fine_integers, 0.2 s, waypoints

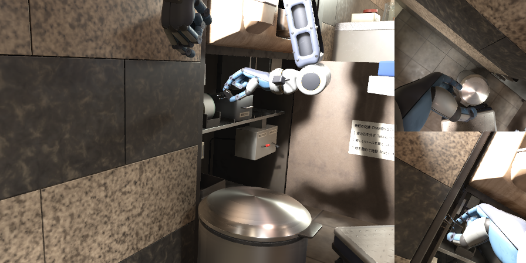R 669 -262 600, 71 -26 -66, 36 -67 65, 13, tips 13 22 104, 14 57 105, 5 38 52, -9 36 47. L 807 61 722, -57 -67 -48, -44 -24 87, 31, tips 12 -9 104, 12 -70 105, 5 -37 62, -9 -34 55. Camera 885 635 680, -14 -97 -20, -99 14 3
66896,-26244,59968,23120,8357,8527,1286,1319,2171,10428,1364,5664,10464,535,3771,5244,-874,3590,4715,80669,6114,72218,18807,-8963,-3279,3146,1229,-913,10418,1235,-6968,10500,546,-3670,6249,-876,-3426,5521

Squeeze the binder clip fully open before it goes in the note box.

61017,-35847,59920,22007,7460,3414,45,1620,3971,9828,1552,4082,10016,538,3774,5235,-871,3546,4748,80671,6134,72216,18830,-8961,-3268,3158,1233,-887,10409,1244,-7085,10511,546,-3694,6207,-875,-3365,5444
